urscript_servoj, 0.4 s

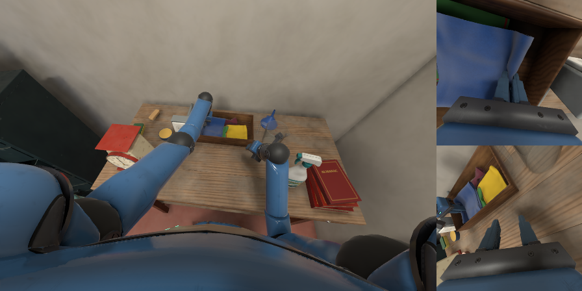R joints -11 1 133 5 -98 -141, 495 -113 149, 55 20 -81, -30 -86 -42, 40. L joints -6 52 38 -10 -86 7, 715 181 42, 7 16 -98, -1 99 16, 10. Torso joints 697. Base. Camera 101 8 751, 55 7 -83, 12 -99 0
servoj([-0.1938, 0.0127, 2.3178, 0.0935, -1.7104, -2.4657]) # right
rq_move(146) # right
servoj([-0.1129, 0.9000, 0.6556, -0.1667, -1.5063, 0.1246]) # left
rq_move(228) # left
set_torso([0.697])
set_base([0.000, 0.000, 0.0000])

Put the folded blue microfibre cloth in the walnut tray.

servoj([-0.1105, 0.9003, 0.6611, -0.1668, -1.5120, 0.1214]) # left
rq_move(179) # left
set_base([0.000, 0.000, 0.0002])
